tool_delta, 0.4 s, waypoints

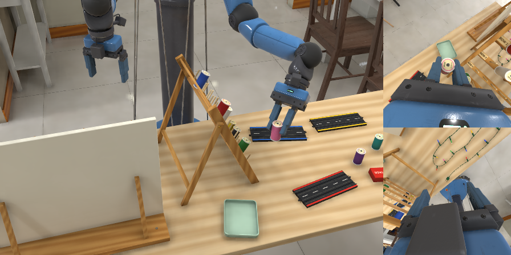R -248 639 1001, 0 100 0, -96 0 30, 94. L 237 730 859, -40 71 -59, -83 0 56, 29. Base. Camera 985, 0 65 76, 100 0 0

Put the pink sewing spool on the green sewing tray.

R500501500 L500501500500500500490 B481585416
